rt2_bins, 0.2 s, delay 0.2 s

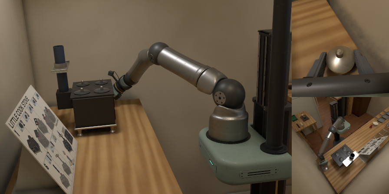R 517 -664 22, 77 -26 -58, -32 -95 0, 55. Base. Camera 481 1194 606, -11 -95 -30, -99 13 -5

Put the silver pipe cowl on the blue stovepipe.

0 129 130 150 128 128 128 151 128 128 128
